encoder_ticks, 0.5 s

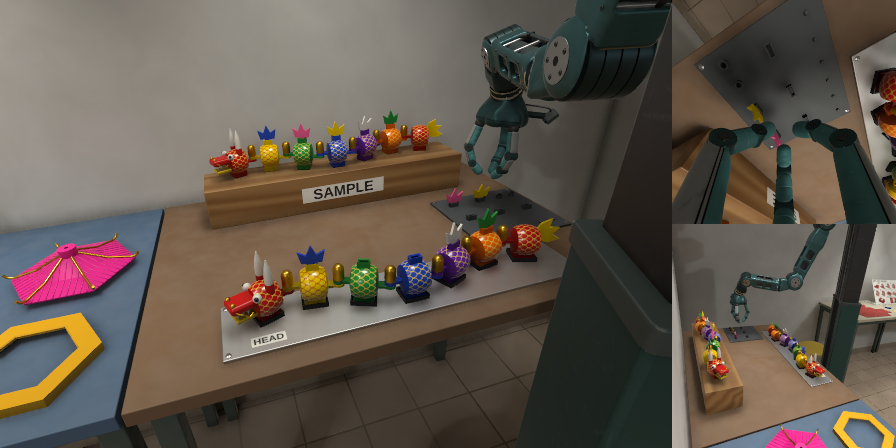R joints -11 16 80 -21 -71 -134, 500 61 881, -10 11 -99, -84 52 14, 24, tips 0 -20 153, 18 10 152, -18 10 152. Torso joints 812. Base. Camera -329 230 1187, 86 18 -47, 18 -98 -5
1927,2226,2961,1814,1240,521,24,0,-20,153,18,10,152,-18,10,152,812,0,0,2048

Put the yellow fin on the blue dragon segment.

1965,2328,2733,1841,1376,548,25,0,-21,152,18,10,152,-17,10,153,812,0,0,2048
